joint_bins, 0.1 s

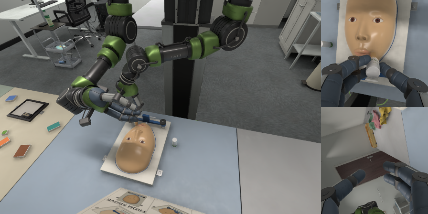R joints 9 4 72 117 -97 92, 478 -52 1097, 0 98 -20, -21 -20 -96, 30, tips 0 -24 145, 12 23 147, -12 23 147. L joints -58 2 88 4 -57 141, 353 -140 927, 29 19 -94, 2 -98 -19, 10, tips 0 14 145, 12 -14 146, -12 -12 146. Torso joints 822. Base. Camera 736 121 1425, -65 -23 -72, -28 96 -5

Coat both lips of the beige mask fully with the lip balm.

128 128 128 128 128 128 60 128 128 128 128 128 128 128 128 128 131 125 132 132 129 125 0 128 128 128 128 128 128 128 128 128 128 128 128 128
